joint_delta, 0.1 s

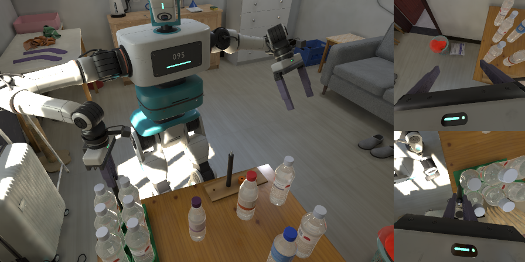R joints 117 86 -120 130 -91 86 -14, 318 -357 886, -1 0 -100, 85 -53 -1, 19. L joints 27 75 -6 137 -114 96 54, 432 362 1010, 57 10 -82, 17 -98 0, 128. Torso joints 332. Base. Camera 912 -380 1496, -68 40 -62, 52 85 -2

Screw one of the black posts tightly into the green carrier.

R494504498503493490498482 L500500500500500500500500 B500500500
